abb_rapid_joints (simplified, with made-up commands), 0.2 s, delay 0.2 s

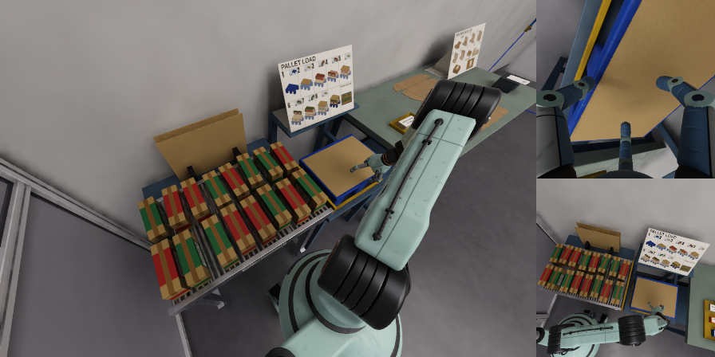R joints 69 56 90 50 34 -113, 266 -521 14, 37 0 -93, 93 3 37, 96, tips 0 -56 146, 49 28 147, -49 28 147. Torso joints 306. Base. Head -31 55. Camera 31 172 748, 49 -30 -82, -52 -85 0
MoveAbsJ [69.2,56.0,90.1,50.2,33.9,-113.3], v10, fine, tool0;
g_MoveTo 96.2;
Set_thumb [0.0,-55.8,146.5];
Set_index [48.6,28.2,146.9];
Set_middle [-48.7,28.3,146.6];
Set_torso [305.9];
Set_base [0.0,0.0,0.0];
Set_head [-31.3,54.9];

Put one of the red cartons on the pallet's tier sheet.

MoveAbsJ [60.4,46.6,99.3,45.5,31.1,-120.8], v400, fine, tool0;
g_MoveTo 93.5;
Set_thumb [0.0,-54.9,146.5];
Set_index [47.2,27.7,146.9];
Set_middle [-47.2,27.8,146.6];
Set_base [-0.1,-0.1,0.0];
